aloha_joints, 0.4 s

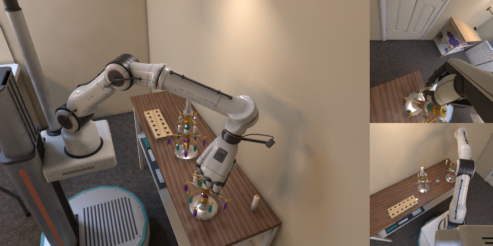R joints 40 41 62 -58 110 73, 504 -467 236, 11 20 -97, -83 -52 -20, 0, tips 29 51 177, 31 83 178, 7 57 91, -14 54 84, -30 53 77. Torso joints 506. Base. Camera 170 -952 945, 30 74 -60, 93 -36 3
[0.697, 0.717, 1.089, -1.010, 1.914, 1.275, 0.00, 0.029, 0.051, 0.177, 0.031, 0.083, 0.178, 0.007, 0.057, 0.091, -0.014, 0.054, 0.084, -0.030, 0.053, 0.077, 0.506, 0.000, 0.000, 0.000]

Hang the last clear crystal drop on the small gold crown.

[0.694, 0.710, 1.098, -1.008, 1.911, 1.279, 0.00, 0.029, 0.055, 0.176, 0.031, 0.079, 0.177, 0.008, 0.057, 0.091, -0.014, 0.054, 0.083, -0.029, 0.053, 0.078, 0.506, 0.000, 0.000, 0.000]
